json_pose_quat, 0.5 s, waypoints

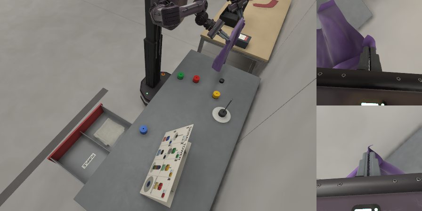R 541 -132 1258, 95 1 -31, -21 -71 -67, 2. L 542 155 1254, 64 0 -76, 54 71 45, 2. Base. Camera 658 -1172 1937, -27 46 -85, 84 54 3
{"right": {"position": [0.541, -0.132, 1.258], "rotation": [0.229, -0.751, 0.305, -0.539], "gripper": 0.002}, "left": {"position": [0.542, 0.155, 1.254], "rotation": [0.317, 0.358, 0.869, 0.130], "gripper": 0.002}, "base": [0.000, 0.000, 0.000]}

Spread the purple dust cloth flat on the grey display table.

{"right": {"position": [0.541, -0.135, 1.258], "rotation": [0.229, -0.750, 0.307, -0.539], "gripper": 0.004}, "left": {"position": [0.541, 0.159, 1.254], "rotation": [0.317, 0.356, 0.869, 0.131], "gripper": 0.004}}
